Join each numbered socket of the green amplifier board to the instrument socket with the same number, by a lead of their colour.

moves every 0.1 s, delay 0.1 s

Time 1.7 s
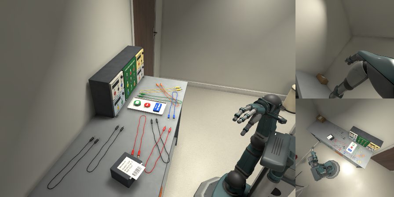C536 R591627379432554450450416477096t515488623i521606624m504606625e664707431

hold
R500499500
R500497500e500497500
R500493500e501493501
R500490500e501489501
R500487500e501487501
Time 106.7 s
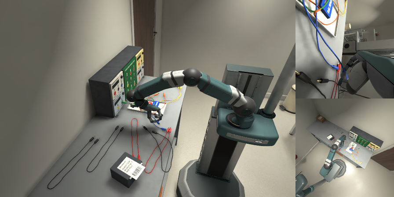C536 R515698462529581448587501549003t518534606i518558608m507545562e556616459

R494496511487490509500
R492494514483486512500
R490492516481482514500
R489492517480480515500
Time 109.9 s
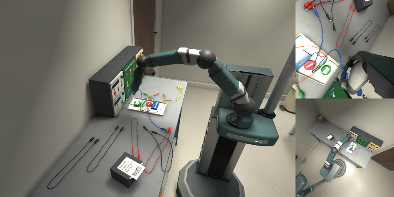C536 R480669513492574567458558431003t518534606i518558608m507545562e574595469

R487497515514474504500
R484500514512479503500
R480504513508487502500
R478507511504494501500
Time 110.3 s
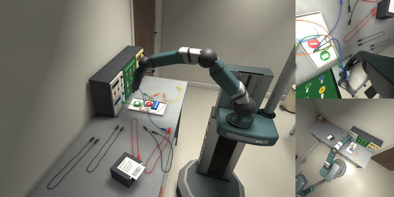C536 R473667520464559572479570432003t518534606i518558608m507545562e575594469

R480508507502498501500t500505498
R485506505
R492503502
R497501501
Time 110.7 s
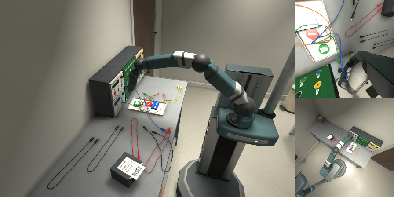C536 R465670523461557572480571433003t518534606i518558608m507545562e569602472

hold
hold
R496499501500501501500
R492499503500502502500
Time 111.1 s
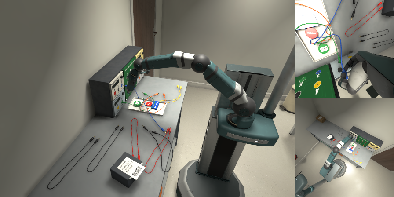C536 R464670523461557572480571433003t518534606i518558608m507545562e569603472

R491500503
R493499502
R497500501
R499500500
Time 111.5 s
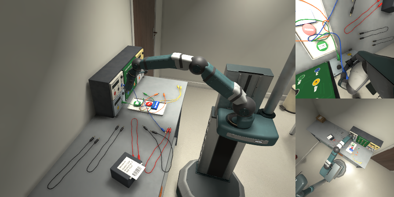C536 R461670524461557573478571433003t518534606i518558608m507545562e566606473

hold
hold
R496500501t500507497i501493497
R493500502t501508496i502493496
